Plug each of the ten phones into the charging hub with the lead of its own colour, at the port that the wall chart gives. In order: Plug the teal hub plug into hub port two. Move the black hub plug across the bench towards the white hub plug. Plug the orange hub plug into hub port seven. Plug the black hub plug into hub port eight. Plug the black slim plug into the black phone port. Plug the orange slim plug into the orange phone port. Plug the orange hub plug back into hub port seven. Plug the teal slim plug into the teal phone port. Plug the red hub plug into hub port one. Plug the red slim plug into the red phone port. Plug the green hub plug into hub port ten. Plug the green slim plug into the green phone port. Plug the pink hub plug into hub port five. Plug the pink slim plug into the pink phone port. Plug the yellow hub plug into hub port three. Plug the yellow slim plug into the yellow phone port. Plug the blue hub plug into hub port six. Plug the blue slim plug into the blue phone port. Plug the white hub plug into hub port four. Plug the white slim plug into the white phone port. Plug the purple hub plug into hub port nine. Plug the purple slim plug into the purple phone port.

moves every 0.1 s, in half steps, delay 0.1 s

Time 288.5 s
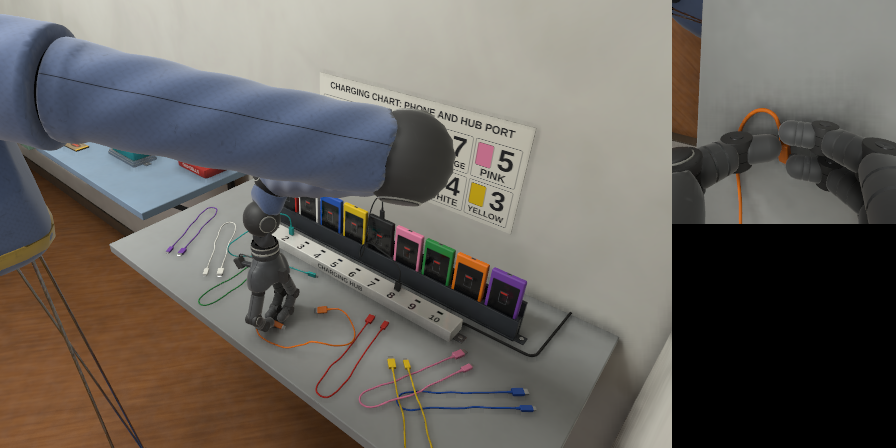C533 R468704457503599489551508586000t500486661i515505661m485512658e524569391

Rt500514490i500491494
hold
hold
hold
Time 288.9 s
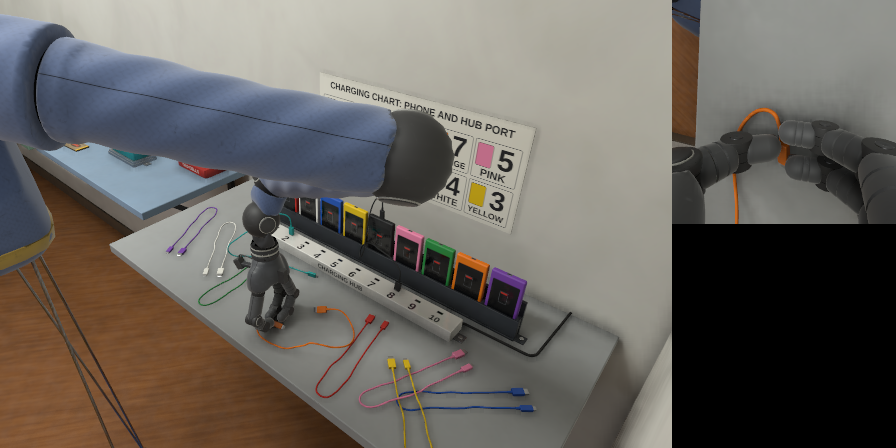C533 R468704457504599489551508586000t500486661i515505661m485512658e524569392

hold
hold
hold
hold
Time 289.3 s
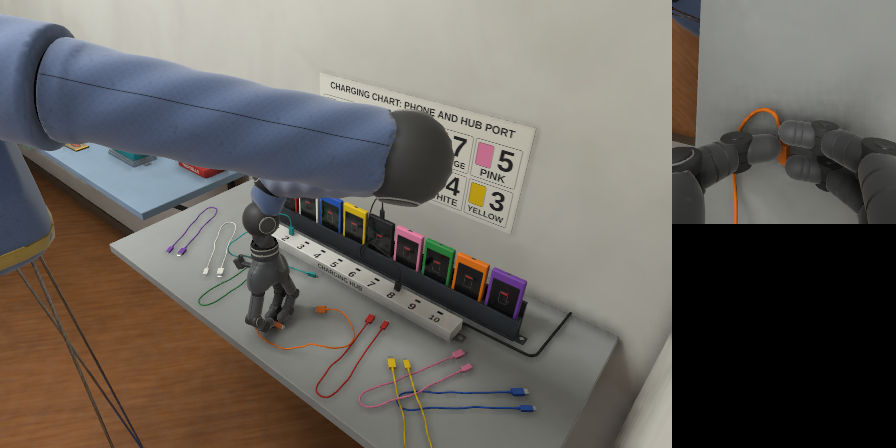C533 R468704457504599489551508586000t500486661i515505661m485512658e524569392

hold
R497498501500500500500
hold
hold
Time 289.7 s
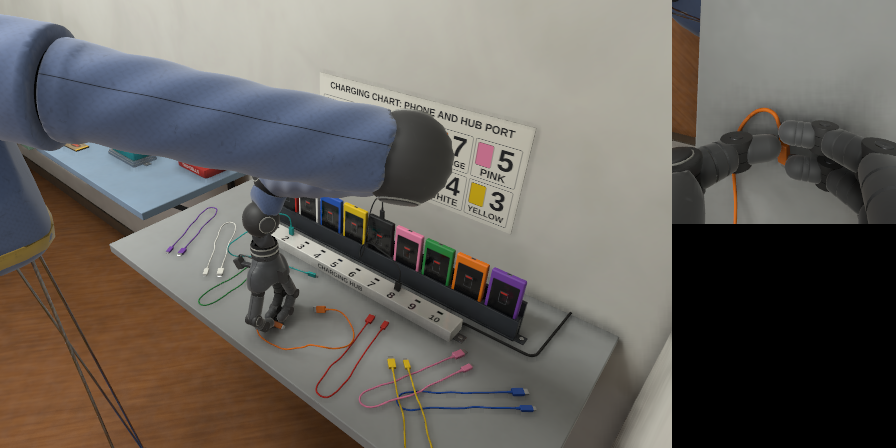C533 R468704457504599489551508586000t500486661i515505661m485512658e524569392

hold
Rt500513491i500492494
Rt500507494i500500497m500497500
Rt500498497i500510498m500504501
